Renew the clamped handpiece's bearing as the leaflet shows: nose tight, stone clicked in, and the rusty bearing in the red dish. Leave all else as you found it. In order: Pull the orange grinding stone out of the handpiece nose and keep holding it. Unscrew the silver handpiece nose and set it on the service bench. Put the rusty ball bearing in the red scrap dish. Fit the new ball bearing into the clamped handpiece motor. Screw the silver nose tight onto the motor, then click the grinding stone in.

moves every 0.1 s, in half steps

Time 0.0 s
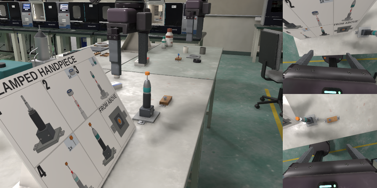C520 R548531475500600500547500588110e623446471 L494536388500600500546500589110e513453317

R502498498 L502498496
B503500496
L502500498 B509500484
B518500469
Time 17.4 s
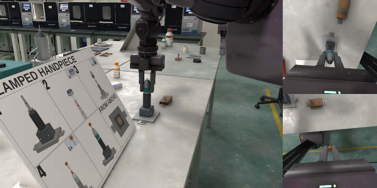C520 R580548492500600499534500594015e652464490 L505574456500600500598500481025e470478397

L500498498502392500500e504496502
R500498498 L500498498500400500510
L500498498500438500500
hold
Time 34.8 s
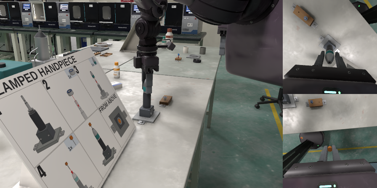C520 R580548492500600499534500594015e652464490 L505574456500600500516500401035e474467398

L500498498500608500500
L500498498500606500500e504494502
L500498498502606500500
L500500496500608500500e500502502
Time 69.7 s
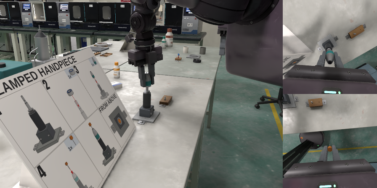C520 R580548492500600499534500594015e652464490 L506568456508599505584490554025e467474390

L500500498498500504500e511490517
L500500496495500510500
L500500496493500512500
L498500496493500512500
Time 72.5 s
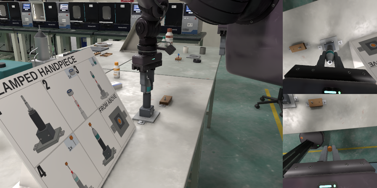C520 R580548492500600500534500594015e652464490 L505574456500600500429500429025e476464399

L500504496500610500500e500506504
L500504496500610500500e502502504
L500504496500608500500e502504504
L500504496500608500500e502504504
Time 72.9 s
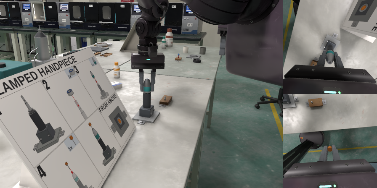C520 R580548492500600499534500594015e652464490 L505574456500600500400500494025e477464399

L500504496500610500500e500506504
L500504496500610500500e502504504
L500504496500608500500e502504504
L500504496500608500500e502502504
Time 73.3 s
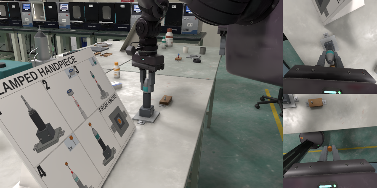C520 R580548492500600499534500594015e652464490 L506574456500600500436500577025e477464399

L500504496500608500500e500504504
L500504496500610500500e502502504
L500504496500610500500
L500504496500608500500
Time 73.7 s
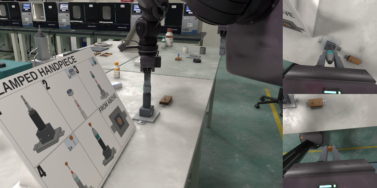C520 R580548492500600500534500594015e652464490 L506574456500600500513500599025e478462400

L500504496500602502510
L500504496500564500500
L500504496500522500500
hold
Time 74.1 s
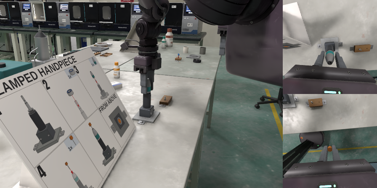C520 R580548492500600499534500594015e652464490 L506574456500600500549500587035e480460401

L500498498500494500500
L500498496500454500500
L500498496500412500500
L500498498502396500500
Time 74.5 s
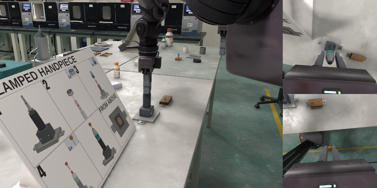C520 R580548492500600500534500594015e652464490 L506574456500600500507500600035e478462400

L498498498502394500500
L498500498500392500500
L500498498500392500500e488522499
L502498496500392500500
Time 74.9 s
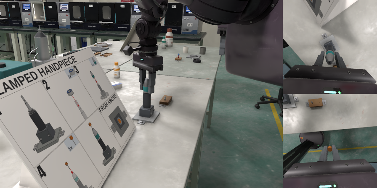C520 R580548492500600499534500594015e652464490 L506574456500600500431500573035e474468399

L500498496502392500500
L498500498502392500500
L500500498500392500500
L500498498500392500500e494522502
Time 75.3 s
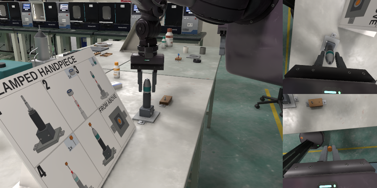C520 R580548492500600499534500594015e652464490 L506574456500600500400500498035e471474398

L500498498500392500500
L500498498500394500500
L500500496500394500500e496514500
L500498496502392500500e504494502
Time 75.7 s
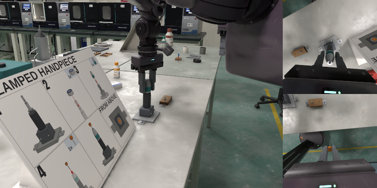C520 R580548492500600499534500594015e652464490 L505574456500600500426500432035e470478397

L500498498502392500500
L500498498500392500500e502502504
L500500496500392500500e504500506
L500498498500392500500e502502504
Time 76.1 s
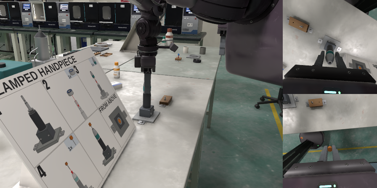C520 R580548492500600499534500594015e652464490 L506574456500600500511500401035e470477397

L500498496500392500500e502498502
L500498496500392500500e502500502
L500498498500394500500e502502504
L500498498500392500500e502500504
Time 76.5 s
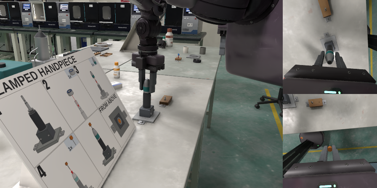C520 R580548492500600500534500594015e652464490 L505574456500600500574500433035e470477397

L500500498502392500500e500504502
L500500498502392500500e502498502
L500498496500392498500
L500498496500392498500e496516500
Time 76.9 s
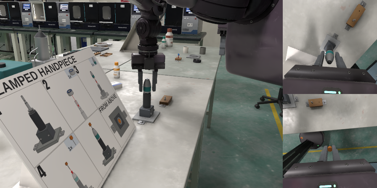C520 R580548492500600499534500594015e652464490 L506574456500600500600500509035e470478397

L498498498500400500500
L500498498500440500500
L500500496500480500500
hold
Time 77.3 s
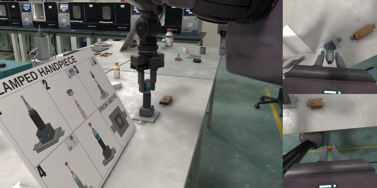C520 R580548492500600499534500594015e652464490 L505574456500600500584500554035e469481397

hold
L500498498500500500464
hold
hold
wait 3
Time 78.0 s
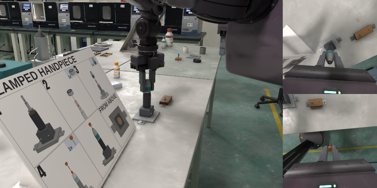C520 R580548492500600499534500594015e652464490 L505574456500600499584500554026e469480397

hold
hold
L500500496500524500500
L500500496500568500500e506482502
L500500496500598500500
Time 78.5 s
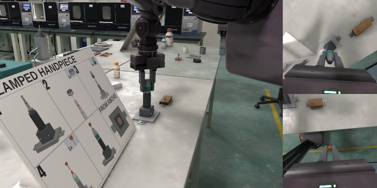C520 R580548492500600499534500594015e652464490 L505574456500600500591500541025e469479397

L500500496500608500500
L500500496500608500500e510478507
L500500496500608500500
L500500496500608500500
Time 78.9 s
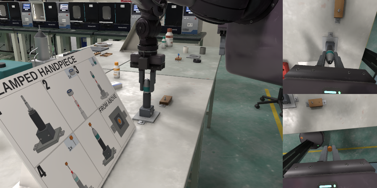C520 R580548492500600499534500594015e652464490 L505574456500600500588500452025e471474398

L500500496500608500500e514478507
L500500496500608500500
L500500496500608500500
L500500496500606500500e515476509
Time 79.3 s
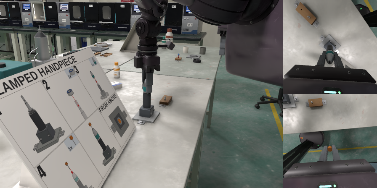C520 R580548492500600499534500594015e652464490 L505574456500600500524500403025e473469398

L500500496500608500500
L500500496500608500500
L500500496500608500500e512490507
L500500496500608502500
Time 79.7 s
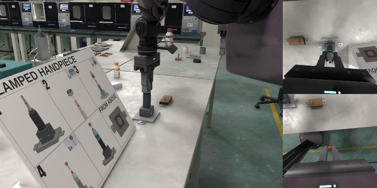C520 R580548492500600499534500594015e652464490 L505574456500600500454500411025e476464399

L500500496500608500500e502504504
L500500496500606500500
L500500496500606500500e500506504
L500500496500608500500
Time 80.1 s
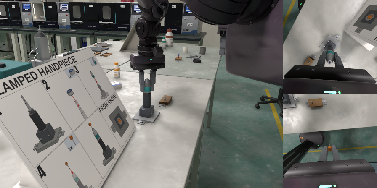C520 R580548492500600499534500594015e652464490 L505574456500600500403500474025e477463399

L500500496500608500500e500506504
L500500496500608502500e498508504
L500500496500608500500e498510504
L500500496500608500500
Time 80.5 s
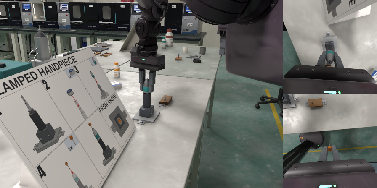C520 R580548492500600499534500594015e652464490 L505574456500600500422500563025e476464399

L500500496500608502500e502504504
L500500496500608502500
L500500496500606500500e500506504
L500500496500608500500
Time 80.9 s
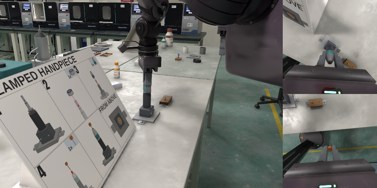C520 R580548492500600499534500594015e652464490 L505574456500600500493500600025e477464399

L500500496500608500500
L500500496500582500510
L500500496500538500500
L500500496500510500500
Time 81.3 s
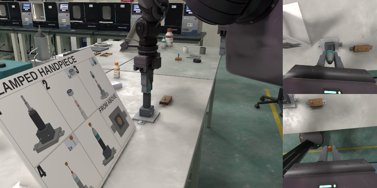C520 R580548492500600499534500594015e652464490 L505574456500600500549500587025e479461400

hold
L500498498
hold
L500498498500474500500
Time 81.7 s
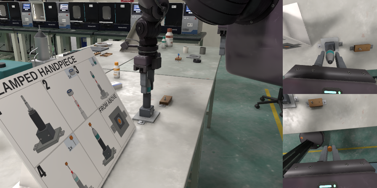C520 R580548492500600499534500594015e652464490 L506574456500600500550500587035e479461400

L500498498500430500500
L498500498500402500500
L498500498500394500500
L500498498502392500500
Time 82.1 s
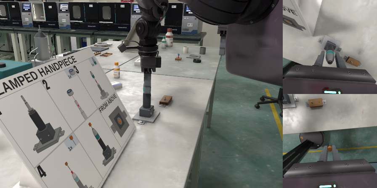C520 R580548492500600499534500594015e652464490 L506574456500600499487501599035e475466399

L500498498502392500500
L500500496500392500500
L500500496500392500500e492522501
L500498498500392500500
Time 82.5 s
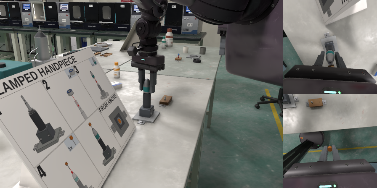C520 R580548492500600500534500594015e652464490 L506574456500600500417500556035e472471398

L500498498500394500500
L500500496500394500500
L500500498500392500500
L500498498502392500500e496518500
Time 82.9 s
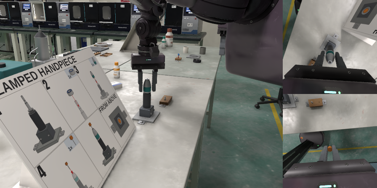C520 R580548492500600499534500594015e652464490 L506574456500600500403500478035e470477397

L500498496502392500500e502502502
L500498496500392500500e504498504
L500500498500392500500e502502504
L500500498500392500500e504496504
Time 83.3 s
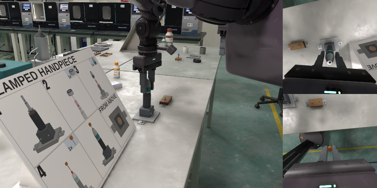C520 R580548492500600499534500594015e652464490 L506574456500600500451500413035e470478397

L500498498500392500500
L500498498500392500500e502502504
L498500496500392500500e502496502
L500498496500394500500e502498502
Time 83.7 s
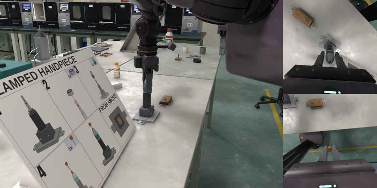C520 R580548492500600500534500594015e652464490 L505574456500600500531500405035e470477397

L500498496500394500500e502498502
L500498498502392500500
L500500498502392500500e500502502
L500500496500392500500e504500506
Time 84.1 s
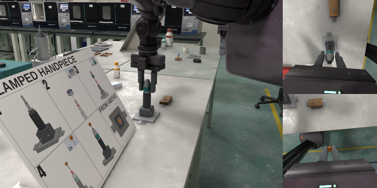C520 R580548492500600499534500594015e652464490 L505574456500600500591500459035e470477397

L500498498500392500500
L500500498500392498500e500500500
L500500498500392498500
L500498498500418500500e500504502
